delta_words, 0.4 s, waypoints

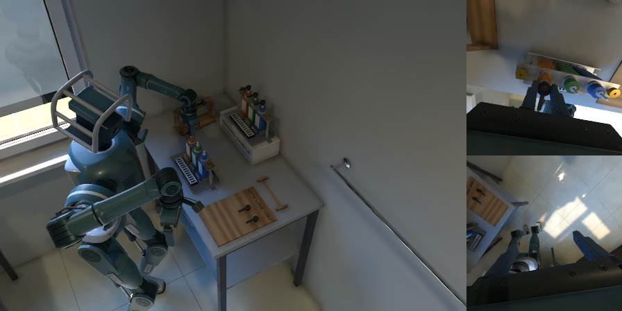R -166 1122 781, 0 100 0, -11 0 -99, 110. L -185 1446 1546, 0 100 0, 49 0 -87, 24. Base. Camera 1640, 1 72 69, 100 -1 0

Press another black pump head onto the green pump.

R right 0 L up 1 tipaway 0 open 15
